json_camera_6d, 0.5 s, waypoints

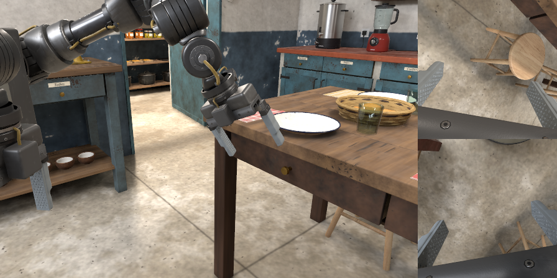R -246 111 396, 0 94 35, 13 -34 93, 110. L 92 11 652, 51 79 33, 73 -20 -65, 110. Camera 1084, 0 -94 -35
{"right": {"position": [-0.246, 0.111, 0.396], "rotation": [-0.991, -0.044, 0.124, 0.132, -0.345, 0.929], "gripper": 0.110}, "left": {"position": [0.092, 0.011, 0.652], "rotation": [0.444, -0.579, 0.684, 0.733, -0.204, -0.649], "gripper": 0.110}}

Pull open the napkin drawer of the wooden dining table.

{"right": {"position": [-0.246, 0.111, 0.396], "rotation": [-0.991, -0.044, 0.124, 0.132, -0.345, 0.929], "gripper": 0.110}, "left": {"position": [0.128, -0.052, 0.781], "rotation": [0.501, -0.850, 0.160, 0.619, 0.224, -0.753], "gripper": 0.110}}
